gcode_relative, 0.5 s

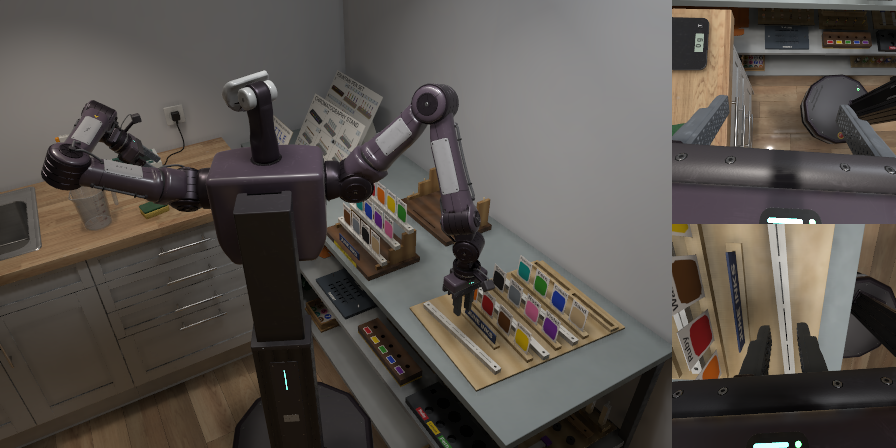R -133 -495 122, 0 -1 -100, -47 88 0, 26. L 332 380 360, 22 -60 -77, -94 -35 0, 110. Base. Camera -1214 -172 1162, 82 0 -57, -3 -100 -5

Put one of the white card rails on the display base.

T1 G91 G1 X1.2 Y-0.1 Z-50.3 A0.3 B-0.4 C0.0 S25.5
T2 G91 G1 X0.2 Y0.1 Z-0.1
